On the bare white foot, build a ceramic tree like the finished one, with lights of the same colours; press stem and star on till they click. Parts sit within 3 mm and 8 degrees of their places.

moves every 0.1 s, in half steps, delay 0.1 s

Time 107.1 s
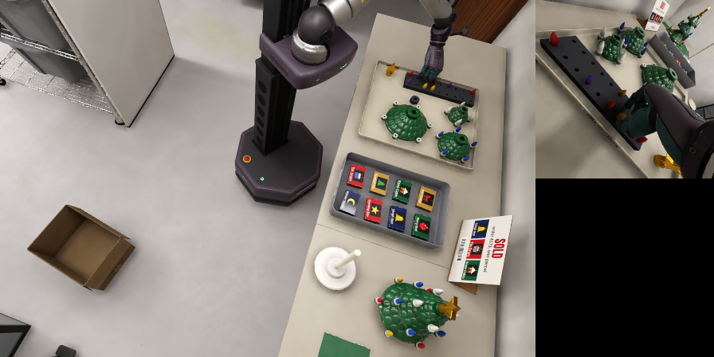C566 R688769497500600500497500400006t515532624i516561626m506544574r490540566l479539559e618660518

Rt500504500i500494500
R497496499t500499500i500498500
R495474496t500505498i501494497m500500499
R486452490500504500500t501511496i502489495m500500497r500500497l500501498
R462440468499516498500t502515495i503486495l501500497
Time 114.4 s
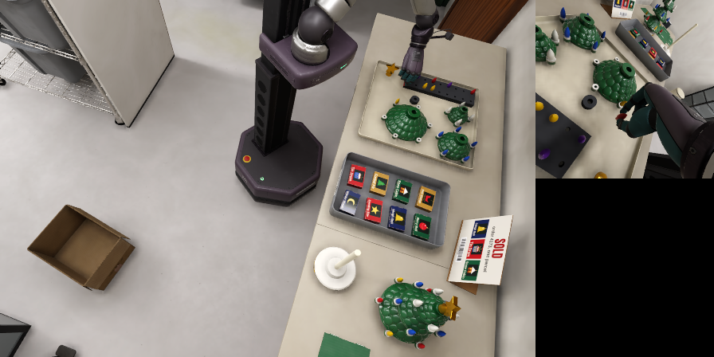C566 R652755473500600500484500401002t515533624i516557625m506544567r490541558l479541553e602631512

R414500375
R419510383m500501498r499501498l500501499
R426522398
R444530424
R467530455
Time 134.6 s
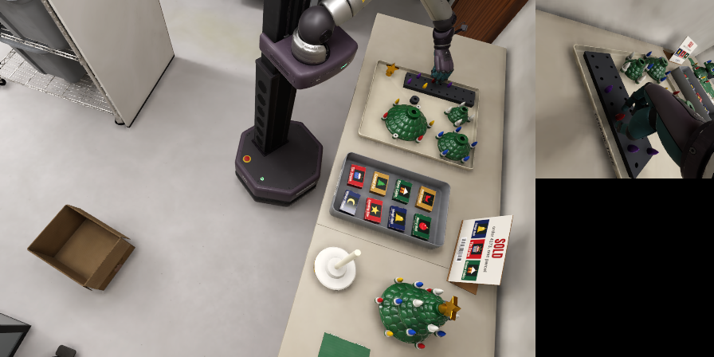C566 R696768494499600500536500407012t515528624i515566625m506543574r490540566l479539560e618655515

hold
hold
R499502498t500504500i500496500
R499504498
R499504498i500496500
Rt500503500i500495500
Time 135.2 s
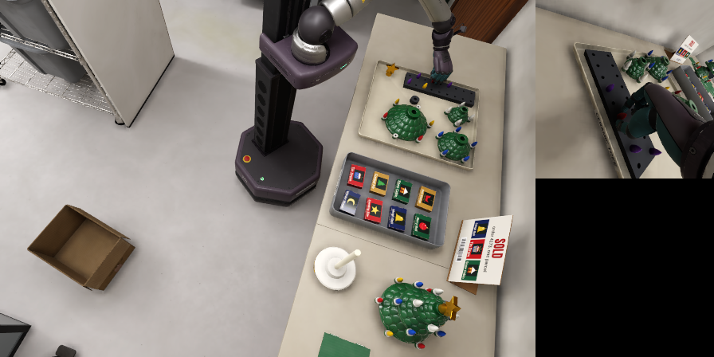C566 R696768494500600500535500406006t515532624i515562625m506544574r490540566l479539560e619656515

hold
R496496498t500503500i501495500
R494474494t500501500i500497499
R488450486t500506498i501494497m500500498r500500498l500500498
R469436458t501510497i502491497m500500497r500500497
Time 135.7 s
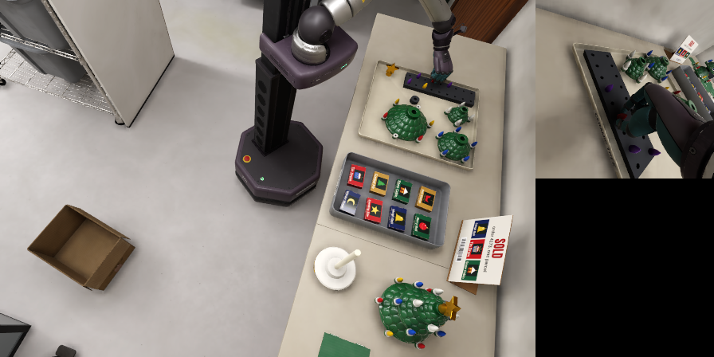C566 R695766494500600500536500407003t515533624i516558625m506544574r490540565l479539559e618653514

R447440425m500500497l501500497
R429452398i501491497m500500497r500500497
R419464383t501510497i501490497m500500497r500500497l501501497e471428464
R416478378t501512496i501489496m500500497e475440463
R416490383t502513496i502488496m500500497r500500497l500500498
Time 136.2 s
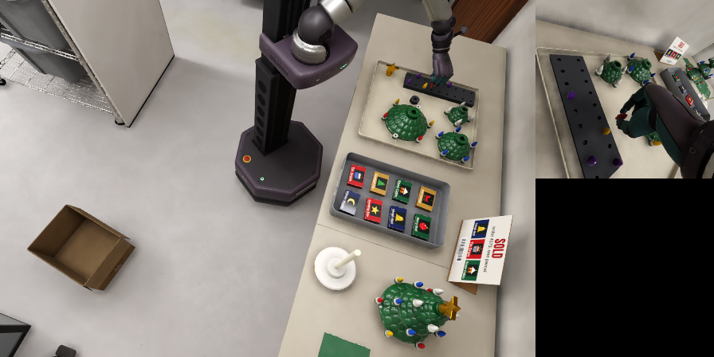C566 R683756474500600500536500407002t515534624i516558625m507544569r491540561l480540555e612638508

R429508401t502513496i502487495m500500497l500500498
R444524424m500500497r499501497l500500498
R465528456m500500497l500501498
R483522478
R493512493m500501498r500501499l500501499
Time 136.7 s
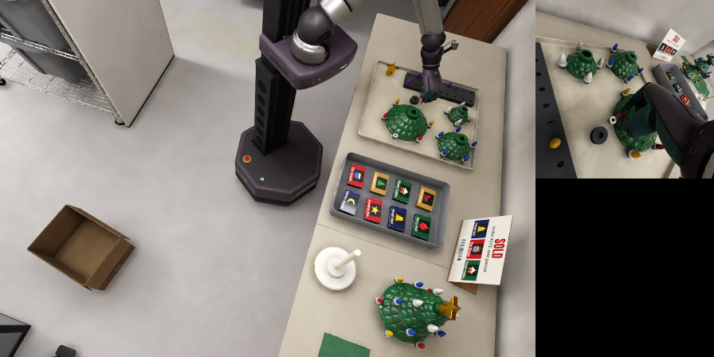C566 R673760460500600500536500407002t515534624i516558625m507544565r490541557l479540552e612637506

hold
hold
Rm500500499r500501499l500501499
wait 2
R498510501
R497524502
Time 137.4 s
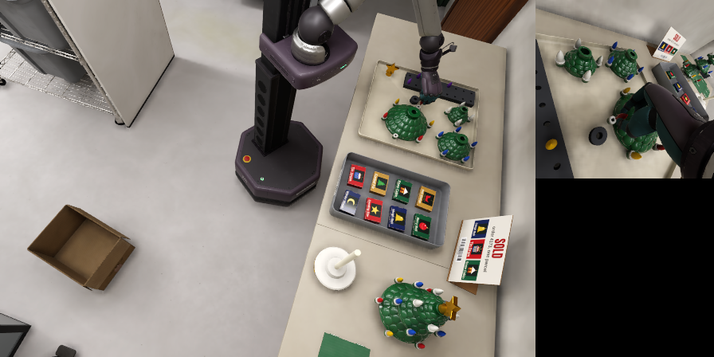C566 R672761460500600500535500406002t515534624i516558625m507545563r490542556l478542551e612638506

R497536502
R497538499
R497528499
hold
hold
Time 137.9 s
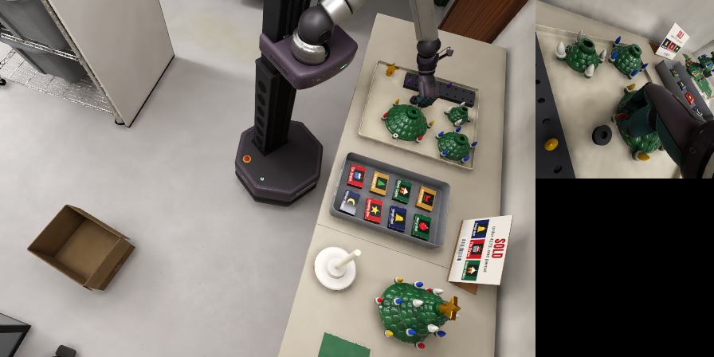C566 R672767460500600500535500406002t515534624i516558625m507545563r490542556l478542551e615643509

hold
hold
R497500499t501507498i501494498
Rt501500500i500499500
Rt500498500i500502500
R497500499t500496500i500504500
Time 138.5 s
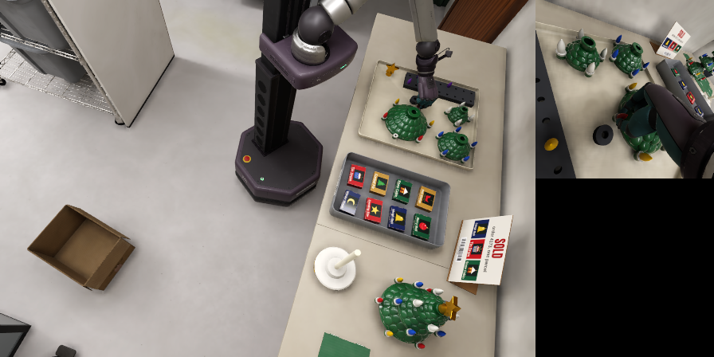C566 R672768460500600500535500406005t516533624i516559625m507545563r490542556l478542551e615643509

Rt500496500i500504500
R498496501i500504500m500500501
R499472503t500498500i499503500m500500502r500498503l500499501
R503450512m500499507r500498506l501498505
R517442547i499502500m500499504r500499505l500498504
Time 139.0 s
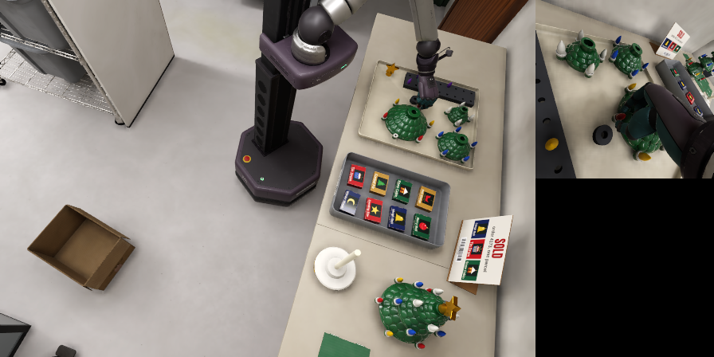C566 R673764460500600500535500406011t515529624i515565625m507544566r490540559l478541553e613641508

R532452584i500501500m499499507r500500503l501499506
R549472616m499500505r500500502
R553492626m500500505r500500502l501499504e499520527
R544524608r500500502l500500502
R532548580502500499500r500500502l500500501
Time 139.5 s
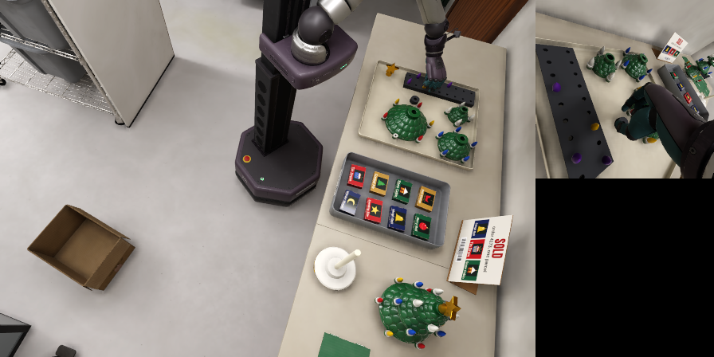C566 R682760481500600500536500407011t515528624i515566625m507543573r490540564l479539559e611641512

R517554547r500500502
R507542522
R500524507
hold
hold
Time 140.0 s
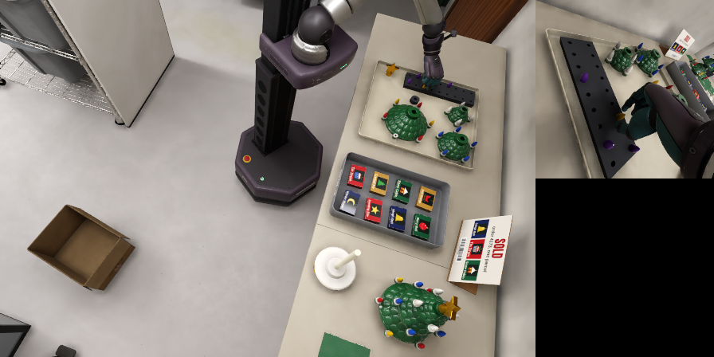C566 R684768487500600500535500406012t515528624i515566625m507543574r490540566l479539560e614648515

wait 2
R499504498t500504500i500495500
R499508498
Ri500495500
Rt500503500i501495500
Rt500503500i501495500
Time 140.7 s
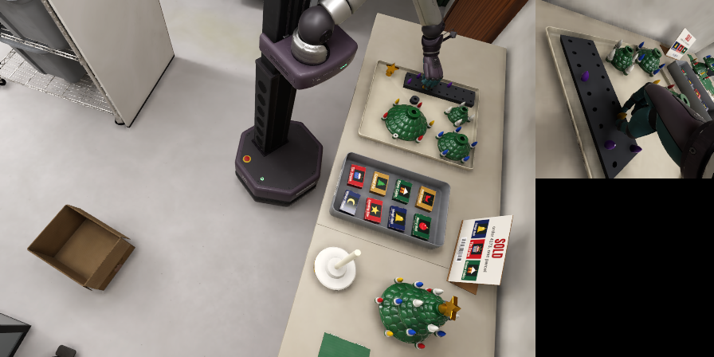C566 R684769487500600500535500407005t516532624i515561626m507543574r490540566l479539560e614649515

R499496498i501495500
R499472498t500503499i501495498
R493446493t500509497i501491496m500500497r500501498l500500498
R478418471500504500500t501514495i502487494r500500497
R459408443500510500500m500500497l501500497
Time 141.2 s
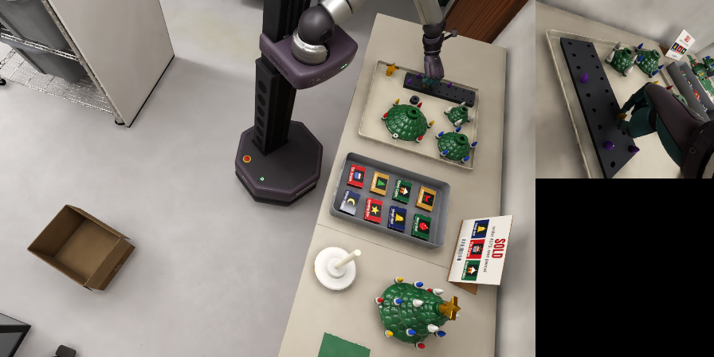C566 R684764486500600501536500407003t515533624i516558625m507544572r490541564l479539558e612644514

R441416416500516500500m500500497r500500497
R428432397500518500500m500500497r500500497l501501498
R421450387500520500500m500500497l500500498
R418462382498520501500m500500497r500500497l500500498
R417472380498522501500
